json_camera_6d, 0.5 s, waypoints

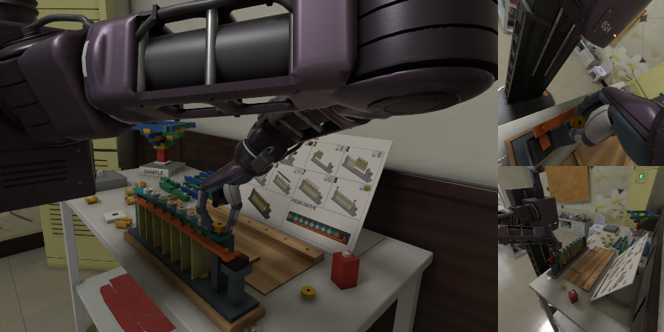R -50 99 505, -3 97 23, -95 -10 30, 19, tips 12 22 104, 20 53 105, 5 55 106, -8 34 48, -18 35 44. Base. Camera 1143, 2 -97 -23
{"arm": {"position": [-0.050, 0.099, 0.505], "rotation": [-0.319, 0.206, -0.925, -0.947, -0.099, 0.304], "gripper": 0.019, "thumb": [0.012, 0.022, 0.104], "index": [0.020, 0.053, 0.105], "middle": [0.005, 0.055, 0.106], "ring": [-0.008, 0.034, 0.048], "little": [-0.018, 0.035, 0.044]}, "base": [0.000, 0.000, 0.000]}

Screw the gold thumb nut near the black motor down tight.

{"arm": {"position": [-0.050, 0.099, 0.505], "rotation": [0.337, 0.224, -0.915, -0.941, 0.053, -0.333], "gripper": 0.030, "thumb": [0.013, 0.017, 0.104], "index": [0.019, 0.058, 0.105], "middle": [0.006, 0.060, 0.106], "ring": [-0.008, 0.034, 0.049], "little": [-0.018, 0.034, 0.044]}, "base": [0.000, 0.000, 0.000]}
